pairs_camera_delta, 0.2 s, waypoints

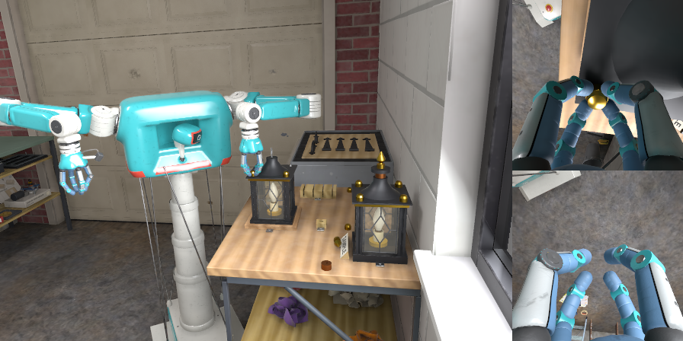R -574 62 1316, 6 95 30, -72 25 -65, 22, tips 0 -18 123, 18 0 124, 0 18 124, -17 0 123. L -12 5 1451, 6 95 30, 71 -26 65, 17, tips 0 14 123, 15 0 123, 0 -16 123, -15 0 123. Base. Camera 645, -6 -95 -30

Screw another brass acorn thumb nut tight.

R: position x=+0 y=+0 z=+0 grip=-1 thumb thumb_x=+0 thumb_y=-1 thumb_z=-1 index index_x=+0 index_y=+0 index_z=-1 middle middle_x=+0 middle_y=+1 middle_z=-1 ring ring_x=+0 ring_y=+0 ring_z=+0 | L: position x=+1 y=-1 z=-1 rotation rx=-1.1 ry=-14.3 rz=-4.5 grip=+10 thumb thumb_x=+0 thumb_y=+6 thumb_z=+0 index index_x=+6 index_y=+0 index_z=+0 middle middle_x=+0 middle_y=-6 middle_z=+0 ring ring_x=-7 ring_y=+0 ring_z=+0 | base forward=+1 left=+0 turn_left=+0.0
